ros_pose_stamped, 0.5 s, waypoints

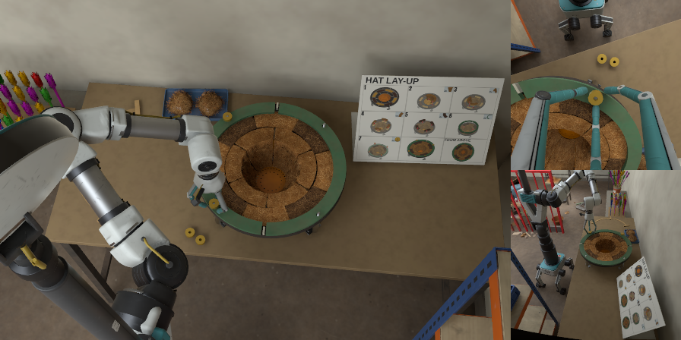R 47 -514 139, 1 0 -100, 82 -58 1, 38, tips 0 -25 200, 22 13 200, -22 13 200. Base. Camera -336 156 1748, 17 -44 -88, -95 -31 -2
pose: {position: {x: 0.0467, y: -0.5139, z: 0.1394}, orientation: {x: 0.888, y: 0.459, z: 0.004, w: 0.002}}
gripper: {position: 0.0380}
thumb: {thumb_x: 0.0000, thumb_y: -0.0254, thumb_z: 0.1999}
index: {index_x: 0.0219, index_y: 0.0127, index_z: 0.1998}
middle: {middle_x: -0.0221, middle_y: 0.0127, middle_z: 0.1997}
base: {forward: 0.0000, left: 0.0000, turn_left: 0.000}

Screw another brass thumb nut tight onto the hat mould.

pose: {position: {x: 0.0470, y: -0.5147, z: 0.1392}, orientation: {x: 0.639, y: 0.769, z: 0.002, w: 0.003}}
gripper: {position: 0.0224}
thumb: {thumb_x: 0.0000, thumb_y: -0.0179, thumb_z: 0.1999}
index: {index_x: 0.0159, index_y: 0.0091, index_z: 0.1998}
middle: {middle_x: -0.0161, middle_y: 0.0091, middle_z: 0.1997}
base: {forward: -0.0006, left: -0.0001, turn_left: 0.001}
